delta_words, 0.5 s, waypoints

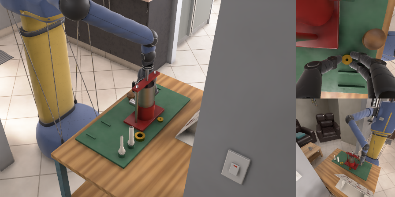R 43 1135 1429, 1 100 -1, -82 1 57, 20, tips 0 -21 175, 15 22 176, -15 22 176. Base. Camera 2030, 3 63 78, 100 -5 0

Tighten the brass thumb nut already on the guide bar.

R up 32 ccw 4 close 15t500519493i500485495m500485495 B500500500
